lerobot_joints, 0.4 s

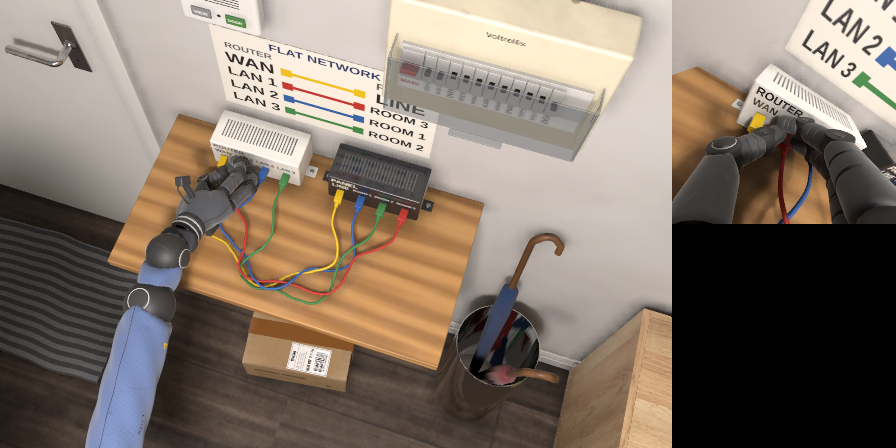R joints -8 13 11 103 9 -31 74, 766 -560 51, 85 -37 -37, -18 -87 46, 0, tips 0 -9 175, 15 0 174, -15 18 179. Torso joints 922. Base. Camera 34 -766 1432, 40 0 -91, 0 -100 0
{"j1.pos": -8.0, "j2.pos": 12.9, "j3.pos": 11.0, "j4.pos": 102.8, "j5.pos": 9.1, "j6.pos": -31.5, "j7.pos": 73.7, "grip.pos": 0, "thumb_x.pos": 0.0, "thumb_y.pos": -8.6, "thumb_z.pos": 174.7, "index_x.pos": 15.2, "index_y.pos": 0.5, "index_z.pos": 174.0, "middle_x.pos": -15.2, "middle_y.pos": 18.3, "middle_z.pos": 178.6, "t1.pos": 922.4, "forward.pos": 0.0, "left.pos": 0.0, "turn_left.pos": 0.0}

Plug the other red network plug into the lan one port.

{"j1.pos": -9.7, "j2.pos": 12.7, "j3.pos": 11.0, "j4.pos": 104.5, "j5.pos": 9.5, "j6.pos": -31.2, "j7.pos": 73.5, "grip.pos": 0, "thumb_x.pos": 0.0, "thumb_y.pos": 14.5, "thumb_z.pos": 162.0, "index_x.pos": 15.2, "index_y.pos": -11.2, "index_z.pos": 168.0, "middle_x.pos": -15.2, "middle_y.pos": -6.5, "middle_z.pos": 168.2, "t1.pos": 922.4, "forward.pos": -0.2, "left.pos": 0.1, "turn_left.pos": 0.0}
